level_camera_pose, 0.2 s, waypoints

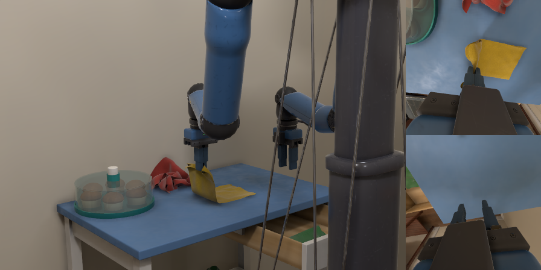R 269 504 1928, 1 100 -1, -56 1 83, 40. L -18 470 1803, -1 100 2, 83 0 56, 4. Base. Camera 1401, -1 20 98, 100 3 0
R567626732501600499444501583040 L496618701499600502583500556004 B500500500

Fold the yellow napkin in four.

R567626732501600500444501583040 L501616705499600502583500556005
